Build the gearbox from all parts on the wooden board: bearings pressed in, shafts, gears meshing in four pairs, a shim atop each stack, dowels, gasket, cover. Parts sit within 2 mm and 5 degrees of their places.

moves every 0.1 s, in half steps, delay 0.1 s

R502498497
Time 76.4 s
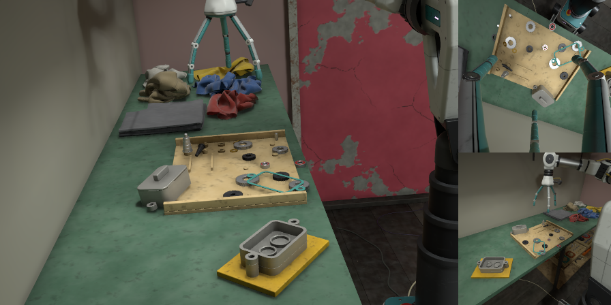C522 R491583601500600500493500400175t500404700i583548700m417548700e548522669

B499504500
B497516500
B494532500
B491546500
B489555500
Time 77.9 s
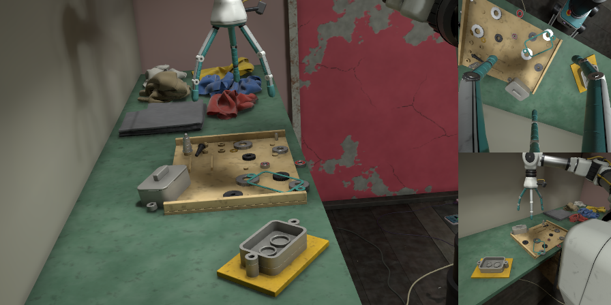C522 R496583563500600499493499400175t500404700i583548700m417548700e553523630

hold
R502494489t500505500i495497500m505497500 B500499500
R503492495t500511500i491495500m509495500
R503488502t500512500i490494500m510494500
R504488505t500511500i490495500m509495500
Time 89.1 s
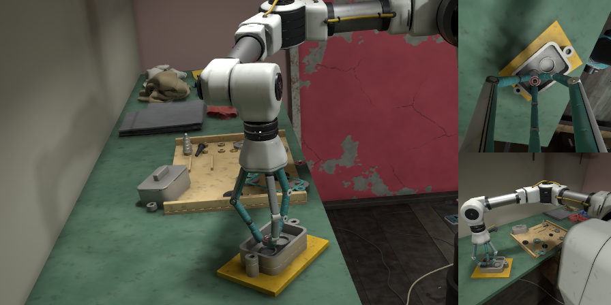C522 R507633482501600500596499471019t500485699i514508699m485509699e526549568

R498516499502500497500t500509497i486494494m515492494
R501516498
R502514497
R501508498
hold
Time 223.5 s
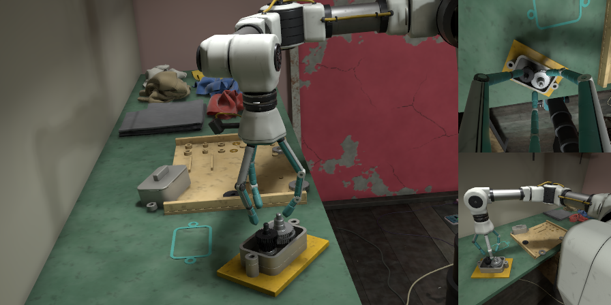C522 R508620492500600499563501578058t500465699i531518699m469518699e527550583

R538496639503482499500
R540508639501482498500
R541514637501482498500e550506635
R543520634501482498500e557506631
R545524632503480499500
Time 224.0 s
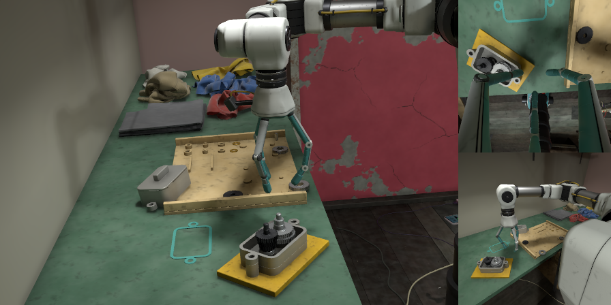C522 R517621524500600499551501586058t500465699i531518699m469518699e536550611

R547532631503482499500
R547536631501482498500
R549544628501482498500
R546550621501482498500
R540558601502484501500
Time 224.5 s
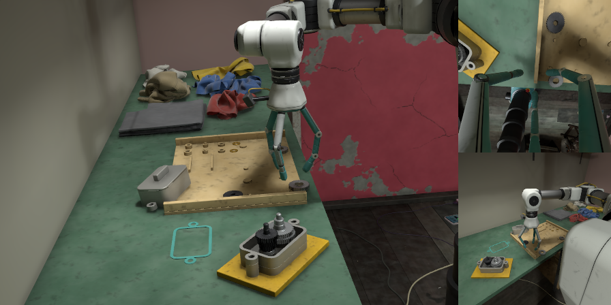C522 R527629552500600500539500592058t500465699i531518699m469518699e553554636

R532560577500486500500
R521552546
R511540521
R504522505
R501510498503500499500
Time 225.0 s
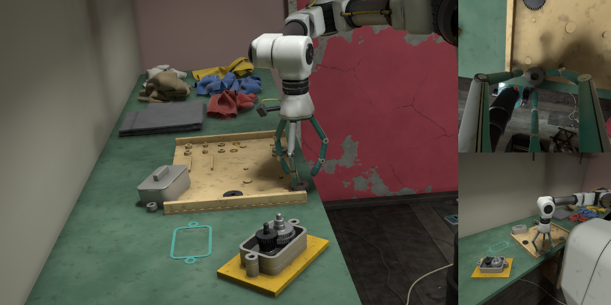C522 R531639562500600499533501594058t500465699i531518699m469518699e563558644

hold
hold
hold
R502508497
R502518497
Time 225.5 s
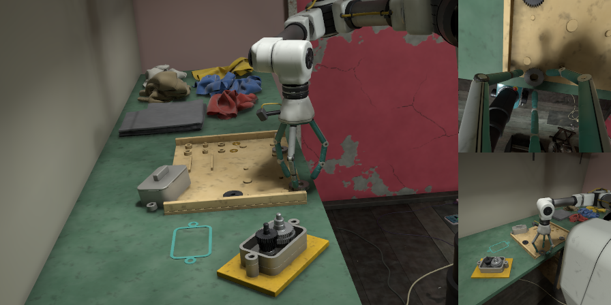C522 R531641562500600500533500594058t500465699i531518699m469518699e562559644

R502524497
R501520498
R501512498
hold
hold
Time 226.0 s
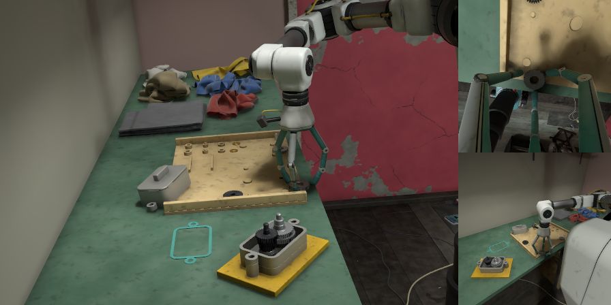C522 R531644562500600500533500594058t500465699i531518699m469518699e562560643

Rt500502500i498499500m502498500
Rt500505500i496498500m504497500
hold
R501500498t500505500i496497500m504497500
Rt500505500i497497500m504497500
Rt500505500i497497500m504497500
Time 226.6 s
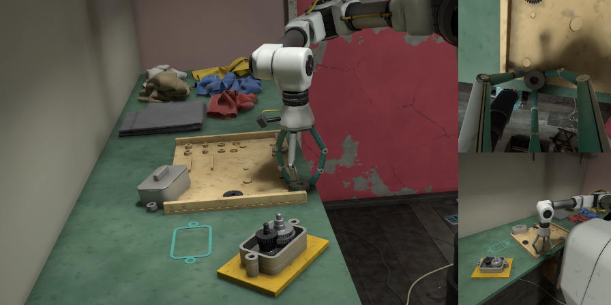C522 R531644562500600500533500594048t500470699i527516699m474515699e562560644

Rt500505500i496498500m501500500
Rt500499500i496498500
Rt500501500i499500500m502499500
Rt500505499i495497499m508495498
Rt500510497i490495497m513492496
Rt500513497i486493496m515491495
R502498497t500511497
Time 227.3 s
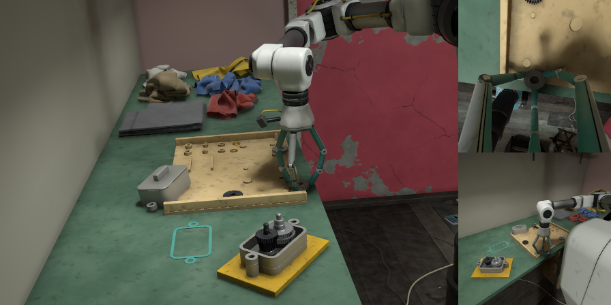C522 R531644562500600500533500594041t500473699i524513699m476514699e562560644

R502486497e502488504
R501470491
R494446468500492500500
R489432439500484500500
R480424407500476500500
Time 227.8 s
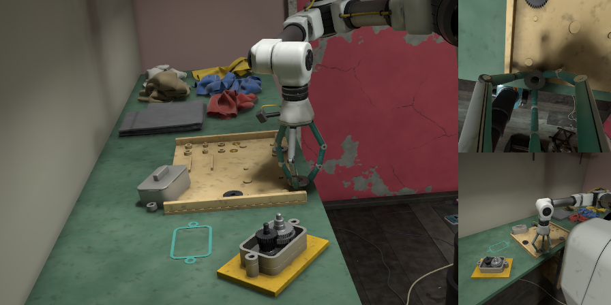C522 R530638558500600500530500595041t500474699i524514699m476514699e559557641

R475428385500472500500
R472434371500470500500
R471442366500470500500e416474390
R472448364500470500500e423472383
R470452363500470500500
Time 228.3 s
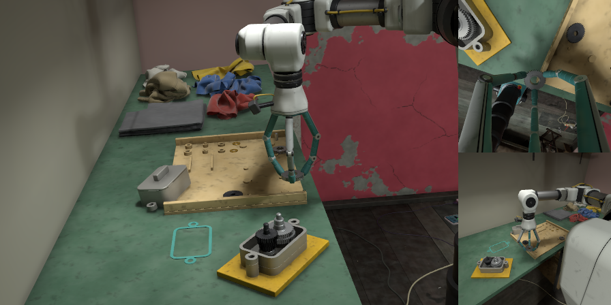C522 R523625533501600501510499600041t500474699i524514699m476514699e540552619

R471456361500470500500
R470462360499470502500
R471468359499470502500
R470476360499470502500
R474490373500474500500
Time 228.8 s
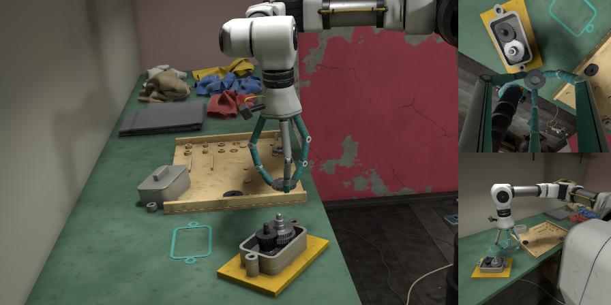C522 R516618505501600501488499599041t500474699i524514699m476514699e529548592

R477504394499478502500
R487516430499486502500
R494522465
R500518488
hold
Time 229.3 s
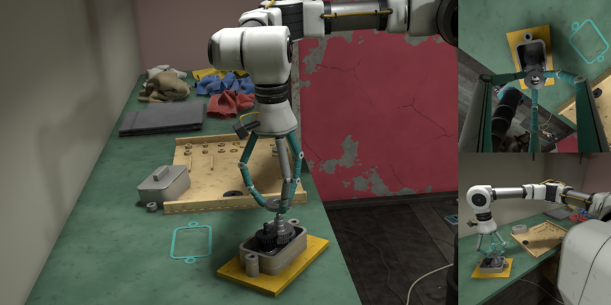C522 R513621491501600501478499597041t500474699i524514699m476514699e527549578

hold
hold
hold
R503516499
R503534499
R503544499
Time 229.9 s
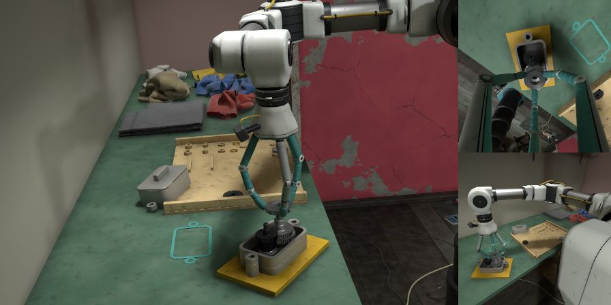C522 R513622491501600501478499598041t500474699i524514699m476514699e527551578

R502540497
R502534497
R502528497501502503500
hold
hold
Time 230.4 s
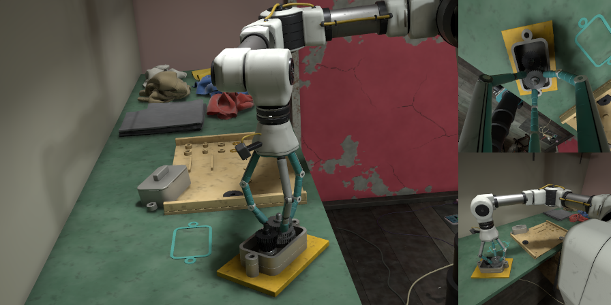C522 R513630491500600501478499598041t500474699i524514699m476514699e527555578

R504500498500500500500
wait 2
R501500498t500509498i486492496
Rt500505499i493496498m507496498
R501500498500502500500t500501500i500500501m500500501
Rt500499500i501501500m499500500
R501500498500500500500t500498500i501501500m499501500
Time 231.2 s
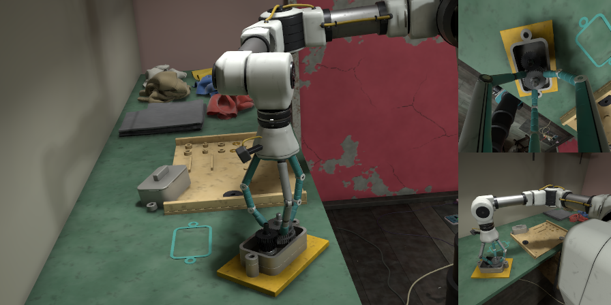C522 R513631491500600501479499598043t500473699i525514699m475515700e527555578

Rt500498500i502501500m499501500
R501496498t500497500i502501500m498501500
R503484499t500496500i503502500m497502500
R503468499m497502500
R499448509500492500500t500497500i502501500
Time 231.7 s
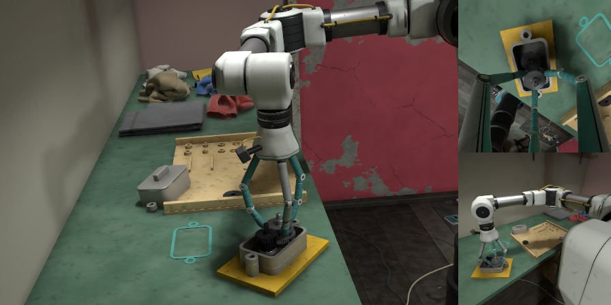C522 R513630491500600501479499598051t500468699i528516699m472516700e527554578

R490430527500482500500m498500500
R478428557500470500500m499500500
R468442589500462500500
R459468614500458500500t500499501
R457494629501456498500
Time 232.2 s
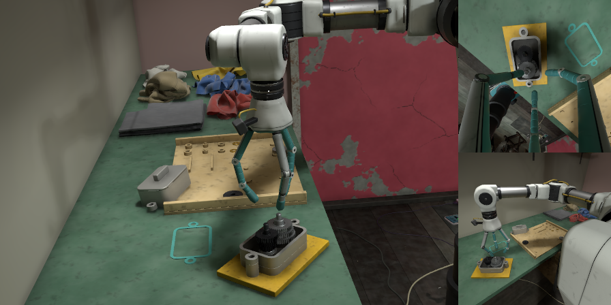C522 R509618501500600500463500593055t500466699i529517699m471517700e528548590

R454512629501454498500
R454526629501454498500
R456536626500454500500
R456544626500454500500
R457550624502454501500
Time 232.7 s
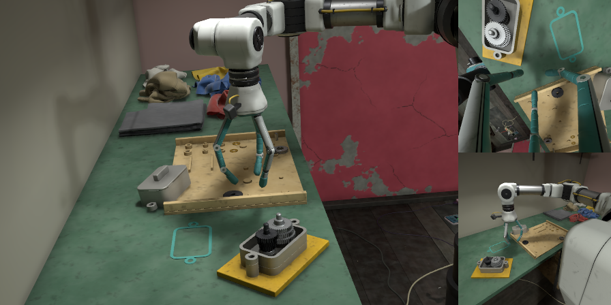C522 R500622528500600500435500576055t500465700i529517699m471517700e536551612

R458558620502456501500
R461562608502458501500
R467564590500464500500
R478560564500472500500
R489548536
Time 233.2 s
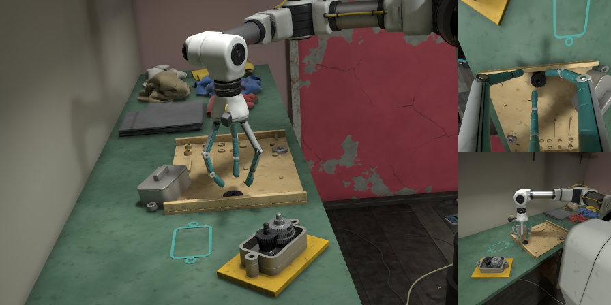C522 R492634551500600500415501553055t500465700i529517699m471517700e544557624

R497532512
R499516502502498501500
hold
hold
hold
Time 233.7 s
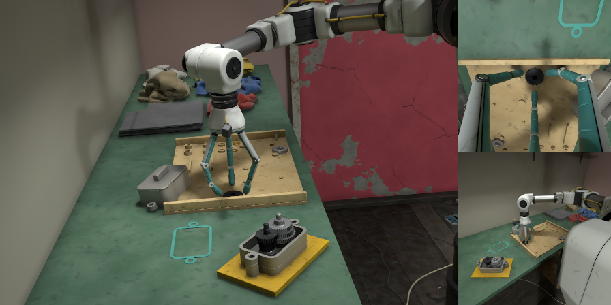C522 R491640555500600500413500549055t500465700i529517699m471517700e544559625

R502508497
R503518495
R503524495
R502520497
R501512498
hold
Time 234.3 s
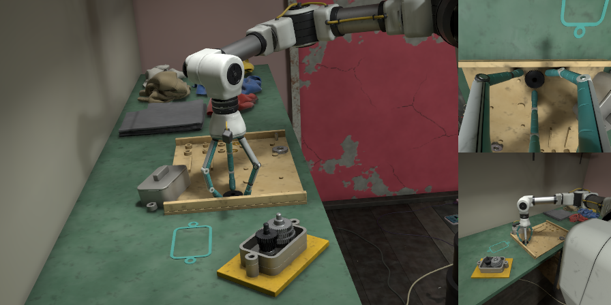C522 R491644554500600500413500549055t500465700i529517699m471517700e544560624

hold
Rt500504499i498499500m502499500
Rt500506500i496498500m504498500
hold
Rt500505500i496498500m504498500
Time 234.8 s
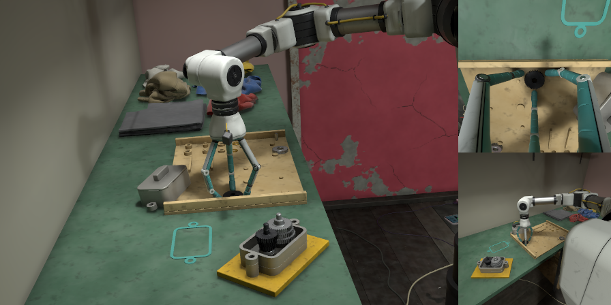C522 R491644554500600500413500549050t500470699i527516699m471516699e544560624

Rt500505500i496498500m504498500
Rt500505500i496498500m504498500
Rt500501500i496498500
Rt500499500i501500500m504498500
Rt500503499i497498499m503498499
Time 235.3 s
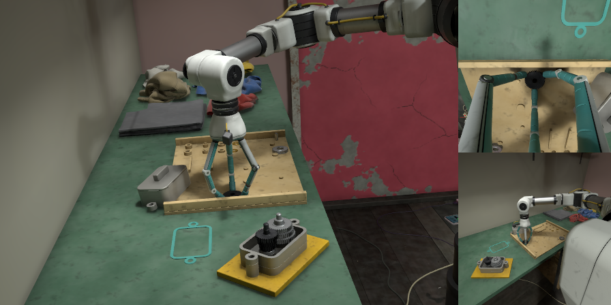C522 R491644554500600500413500549040t500474699i523513699m476513699e544561624

Rt500508498i492496498m509496498
Rt500513497i486493496m513493496
Ri486492496m514492496
R501498498
R501488498
R503472495
R505444484500496500500e496470500
R509420470500492500500
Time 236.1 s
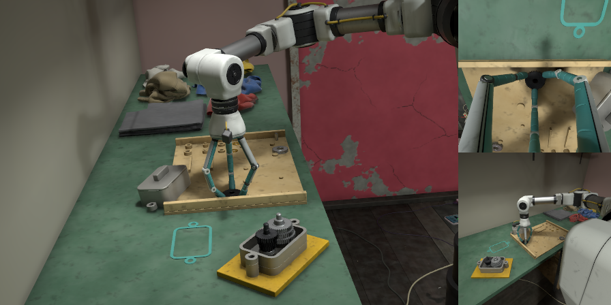C522 R491641554500600500413500549038t500476699i522513699m477513699e544559624

R515408443500486500500
R521408418500484500500
R526418396500482500500
R529430383501482498500
R531442375501482498500
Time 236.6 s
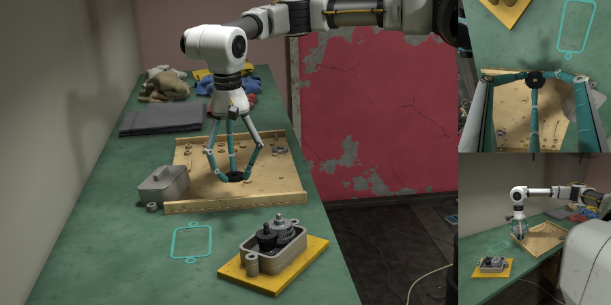C522 R494624538500600500408500539038t500476699i522513699m477513699e538551615

R532452371500482500500
R533462369500480500500
R534470368500480500500
R532476367500482500500
R533482365499482502500
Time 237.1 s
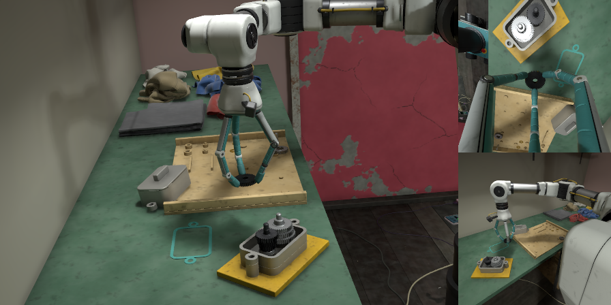C522 R500616511501600501403501526038t500476699i522513699m477513699e529547594

R535490366499482502500
R534498368499482502500
R530512384500484500500i486492496m514493496
R524522406500488500500
R516530441
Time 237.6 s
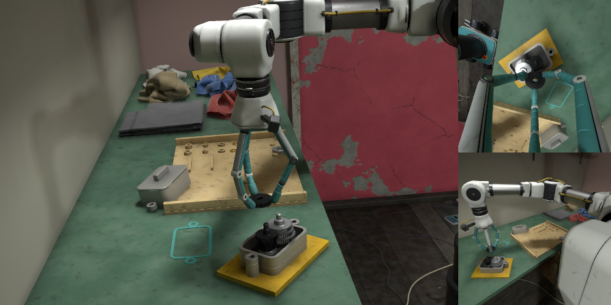C522 R506617486501600501401501514038t500476699i522513699m477514699e526547571

R508526472
R505518492
hold
R503502499
hold
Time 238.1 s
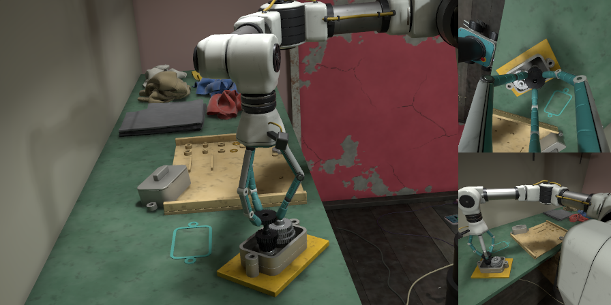C522 R507621482500600500401500513038t500476699i522513699m477514699e526549569

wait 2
R504502498499494502500
R504506498497492501500
R504516498497492501500
R501524498
R501526498
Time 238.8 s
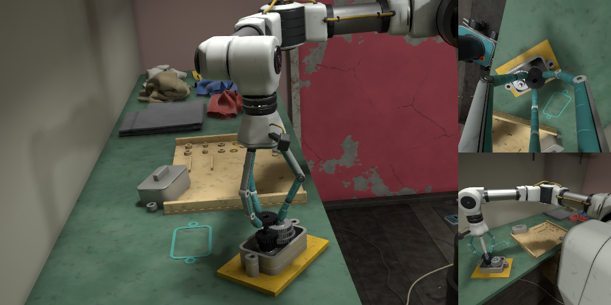C522 R507623482500600499400500509038t500476699i522513699m477514699e526551570

R501524498i485493496
R503520499
R503518499
R501512498
hold
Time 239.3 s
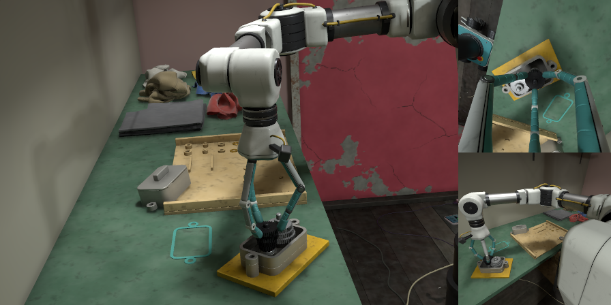C522 R507628482500600499400500509038t500476699i522514699m477514699e526553570

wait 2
Rt500505499i493496498m507496498
R501500498502502501500t500501500i500500501m500500501
Rt500499500i501501500m499501500
R501500498500500500500t500498500i501501500m499501500
R501498498500498500500t500498500i501501500m498501500
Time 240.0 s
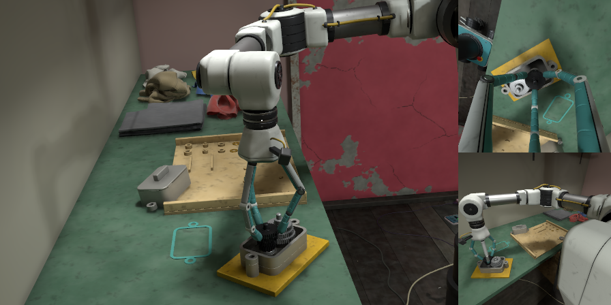C522 R507628482500600500400500510042t500475699i524515699m475515699e526553569

R503492499t500497500i502501500m498501500
R504476500t500494500i505502500m496502500
R505460508500502500500t500494500m497501500
R507450538500508500500m498501500
R510450570500516500500
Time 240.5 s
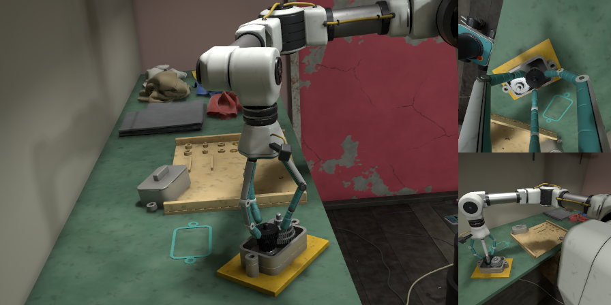C522 R507625483500600499400500509052t500468699i528517699m472516699e526551571

R513460603500522500500
R515472623500524500500
R518484632501526498500
R518492637501526498500
R519498635501526498500
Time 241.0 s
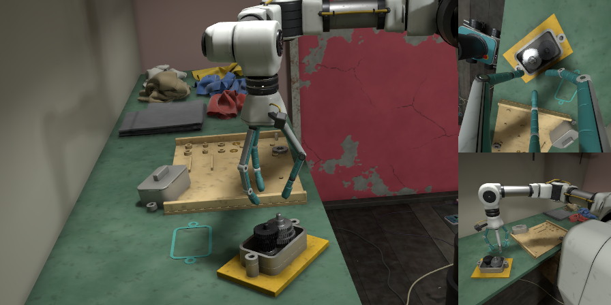C522 R510618505499600499403500525053t500467699i529517699m471517699e530548596

R519502635503526499500e548498627
R519504635503526499500e556498625
R519506635503526499500
R519510635501526498500
R519514635501526498500
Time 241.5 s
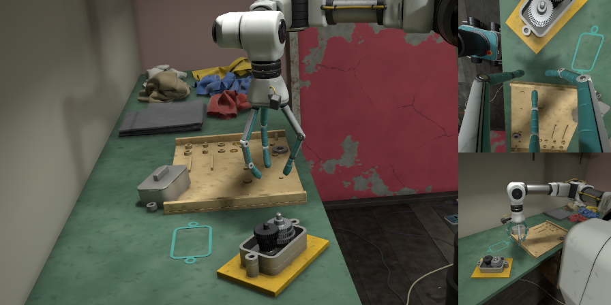C522 R514619537499600499410500544053t500467699i529517699m471517699e542549622

R517514634501526498500
R517514634501526498500
R517516634503528499500
R517518634503528499500
R517520634503526499500e603502584
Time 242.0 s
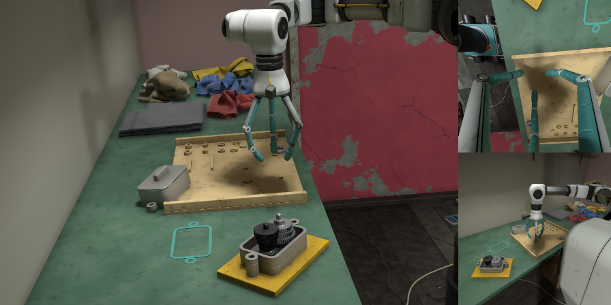C522 R517623562500600499419500559053t500467699i529517699m471517699e561551643

R517520634501526498500
R517522634500526500500
R519524635500526500500
R518526632502526501500
R518526632503526499500
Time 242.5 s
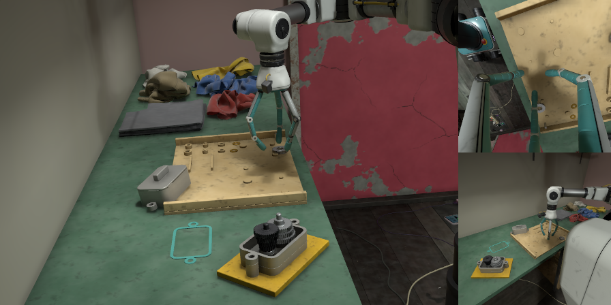C522 R521628591500600499432501573053t500467699i529517699m471517699e583552657

R517530631503526499500
R516534628503526499500
R515538611500522500500
R514538591500518500500
R509536557
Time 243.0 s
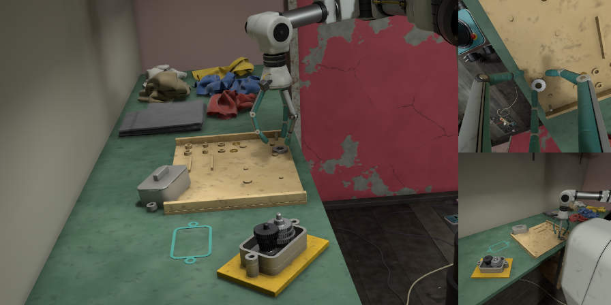C522 R524636619500600499447501585053t500467699i529517699m471517699e601553663

R506530528502506501500
R503518507
hold
hold
hold
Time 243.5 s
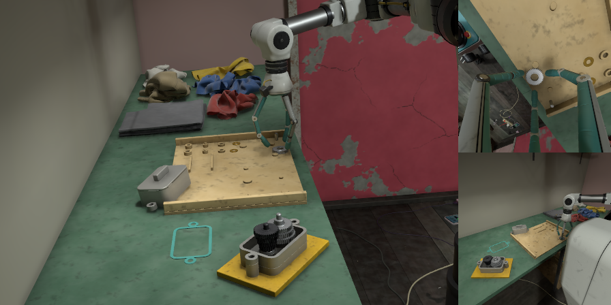C522 R525640622500600500449500586053t500467699i529517699m471517699e603553663

R500508496
R500518496
R500524496
R499520497
R502512497
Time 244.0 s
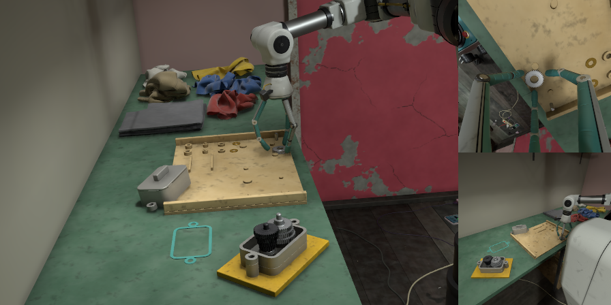C522 R525643622500600500449500586053t500467699i529517699m471517699e602554663

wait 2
Rt500502500i498498500m502499500
Rt500505500i496497500m504498500
hold
Rt500505500i496498500m504497500
Rt500505500i496498500m504497500
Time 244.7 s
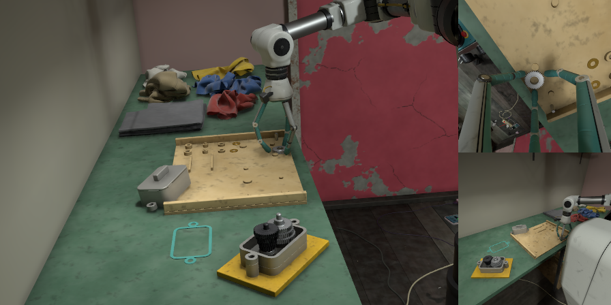C522 R525644622500600500449500586046t500471699i526515699m474516699e602554663

Ri496498500
Rt500505500i496498500m504498500
Rt500499500i496498500m504498500
Rt500501500i500499500m500500501
Rt500505499i495497499m505497499
R501500498t500510497i490494497m510494497
Rt500512497i486492496m514492496
R501498498t500511497
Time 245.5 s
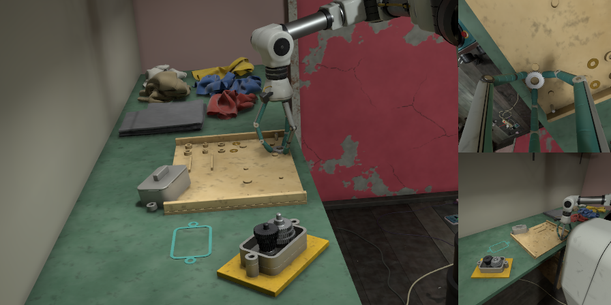C522 R525644622500600500449500586037t500476699i521512699m477513699e602554663

R500486496
R502474489
R499456464e489490498
R498446435e469486492
R494442401
R492446381501502498500
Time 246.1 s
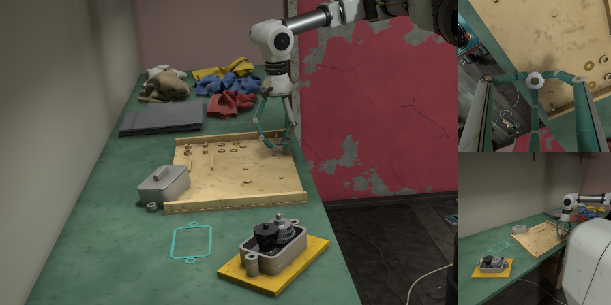C522 R524638616500600500449500586036t500476699i521512699m478513699e598553662

R492450367
R492456363
R491460360
R491464360e400494449
R492466358498502499500e398492441
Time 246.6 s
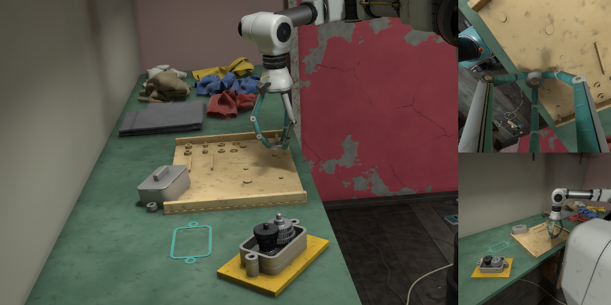C522 R522629589500600500450500586036t500476699i521512699m478513699e577552654

R492468358e400490434
R492470358
R492472358499502502500
R492474358
R492476358
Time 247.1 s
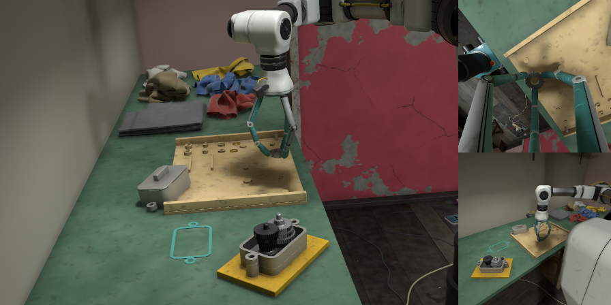C522 R519623560501600500451500587036t500476699i521512699m478513699e555550638

R492478358
R492478358499502502500e420490391
R492480358e428488389
R492480358i486493496m513491496e434488383
R492484358e442492378
